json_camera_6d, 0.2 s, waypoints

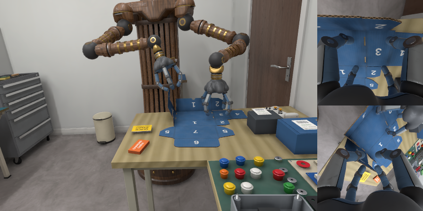R 78 -112 1173, 37 93 -5, -16 1 -99, 50, tips 0 -35 179, 35 0 179, 0 35 178, -34 0 178. L 331 23 1167, 8 95 31, 78 -25 57, 126, tips 0 73 179, 74 0 179, 0 -73 179, -73 0 179. Base. Camera 440, -8 -95 -31
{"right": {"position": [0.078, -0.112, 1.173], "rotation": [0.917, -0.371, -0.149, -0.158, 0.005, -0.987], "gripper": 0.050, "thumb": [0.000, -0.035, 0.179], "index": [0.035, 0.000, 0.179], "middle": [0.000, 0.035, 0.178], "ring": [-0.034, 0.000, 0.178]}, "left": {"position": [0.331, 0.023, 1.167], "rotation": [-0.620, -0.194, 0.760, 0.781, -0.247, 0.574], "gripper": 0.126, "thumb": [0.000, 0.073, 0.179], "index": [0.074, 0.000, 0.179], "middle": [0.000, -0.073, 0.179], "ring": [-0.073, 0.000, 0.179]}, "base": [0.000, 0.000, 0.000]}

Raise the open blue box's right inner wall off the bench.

{"right": {"position": [0.066, -0.119, 1.172], "rotation": [0.928, -0.358, -0.100, -0.103, 0.011, -0.995], "gripper": 0.050, "thumb": [0.000, -0.035, 0.179], "index": [0.035, 0.000, 0.179], "middle": [0.000, 0.035, 0.179], "ring": [-0.033, 0.000, 0.178]}, "left": {"position": [0.329, -0.028, 1.159], "rotation": [-0.617, -0.195, 0.762, 0.783, -0.247, 0.571], "gripper": 0.111, "thumb": [0.000, 0.067, 0.179], "index": [0.062, 0.000, 0.179], "middle": [0.000, -0.061, 0.179], "ring": [-0.061, 0.000, 0.179]}, "base": [0.000, 0.000, 0.000]}
